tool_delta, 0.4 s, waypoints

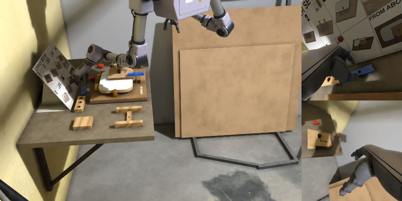R 115 669 2139, 0 100 1, -74 0 68, 96, tips 15 -12 123, 26 105 124, 5 106 126, -11 40 66, -27 38 59. L -455 843 1703, 1 100 0, 94 -1 35, 18, tips 15 -23 124, 22 -70 126, 5 -43 74, -11 -40 66, -27 -37 59. Base. Camera 876, -2 50 87, 100 5 0

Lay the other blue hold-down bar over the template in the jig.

R500500500t501500500i500500501m500499500r500500500l500500500 L500501534501501502501t500499500i500501500m500500500r500500500l500500500 B500500500
